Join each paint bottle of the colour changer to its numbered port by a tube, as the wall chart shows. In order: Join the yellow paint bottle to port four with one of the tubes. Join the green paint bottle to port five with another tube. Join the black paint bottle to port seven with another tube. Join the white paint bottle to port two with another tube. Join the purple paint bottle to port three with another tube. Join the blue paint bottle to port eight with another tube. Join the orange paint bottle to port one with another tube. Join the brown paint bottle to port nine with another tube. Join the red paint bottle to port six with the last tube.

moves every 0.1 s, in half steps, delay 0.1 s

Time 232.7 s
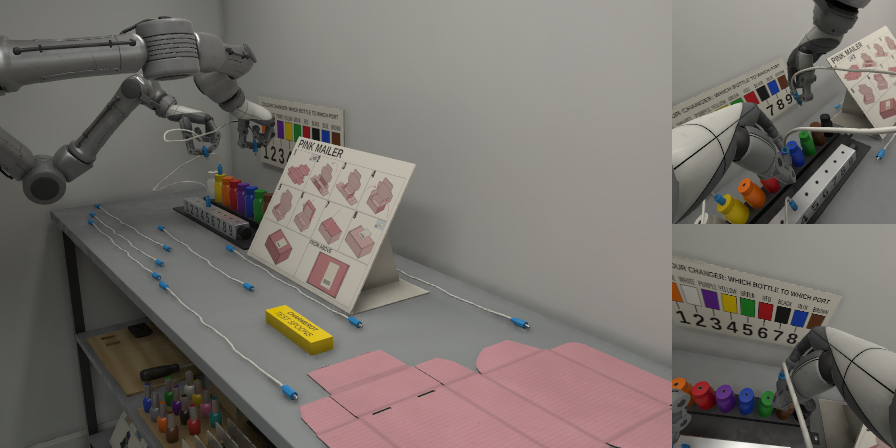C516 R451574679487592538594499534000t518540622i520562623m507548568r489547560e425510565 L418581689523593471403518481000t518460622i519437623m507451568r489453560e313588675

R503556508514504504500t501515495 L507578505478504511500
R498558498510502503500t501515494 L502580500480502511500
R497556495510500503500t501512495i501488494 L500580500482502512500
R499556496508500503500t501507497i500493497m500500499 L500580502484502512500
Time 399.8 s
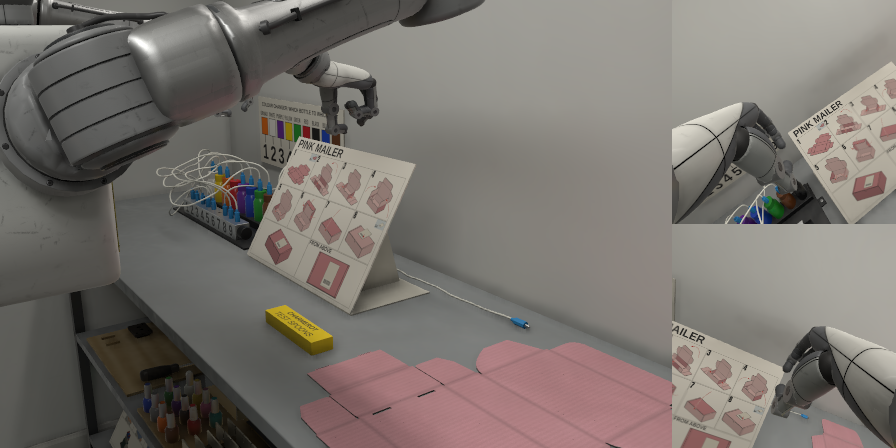C516 R514541547514594530584473546011t517532622i518570623m507547580r489543571e532484445 L450543629531595499413528460011t517468622i518430624m507453580r489457571e338487575

R605494472488498502500 L569488437504494499500
R605496470490498503500 L569488437504494499500
R607498469490498501500 L569488437504494499500
R607500469490498501500 L569488437504494499500
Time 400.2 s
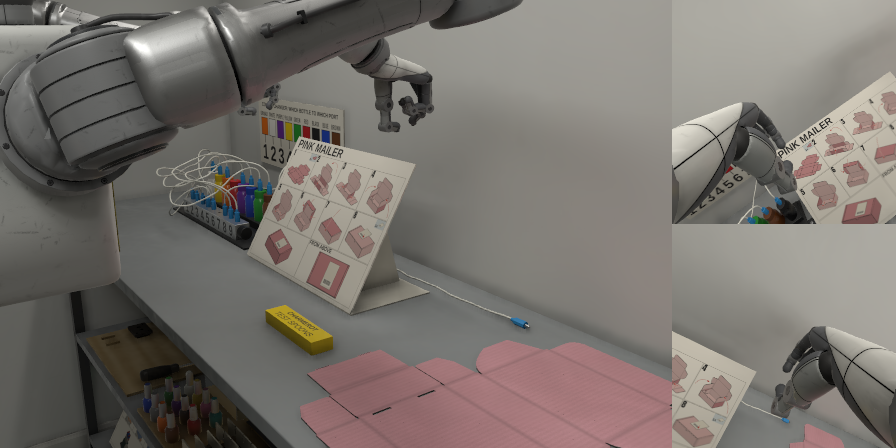C516 R536541541511597522584479550011t517532622i518570623m507547580r489543571e538486433 L465541616531595503414529457011t517468622i518430624m507453580r489457571e344490579

R605504470490498503500 L571486437504494499500
R603512470492498503500 L572488435504494499500e564522533
R601526472492498501500 L574486432504496499500e572524534
R595540471492498501500 L576486432506494499500e584528534
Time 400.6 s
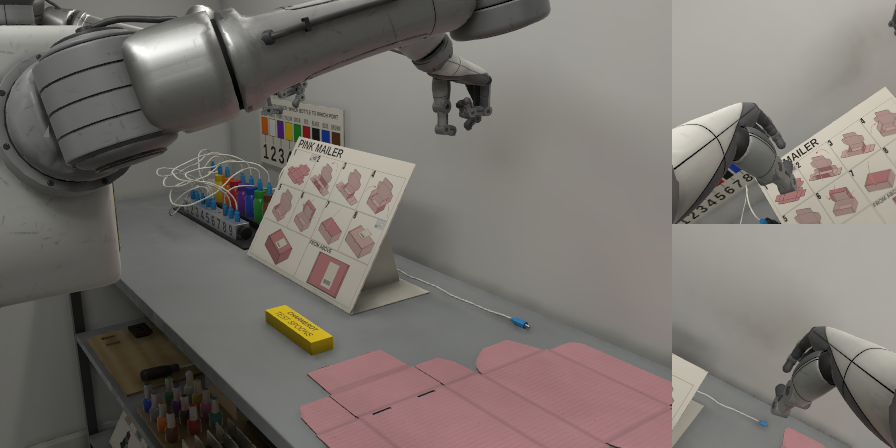C516 R559543535509599514584485553011t517532622i518570623m507547580r489543571e541490426 L480539603531595508417531454011t517468622i518430624m507453580r489457571e356495586

R586556474492498501500 L576488432506494501500
R576572476492500499500 L574488434504494501500
R557586482494500499500 L567488437504494501500
R540596487 L561488442504496501500
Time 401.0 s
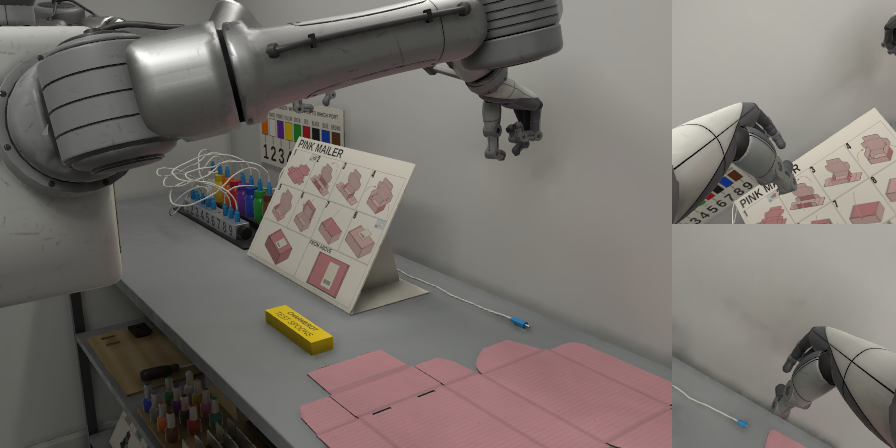C516 R577556530509599507583489555011t517532622i518570623m507547580r489543571e543500425 L496537590530595512419532452011t517468622i518430624m507453580r489457571e375500591

R521602491 L554488449504496501500
R509606493500500498500 L547490454504496499500
R503608496 L542492459
R498608498500500500500 L538492463502496500500
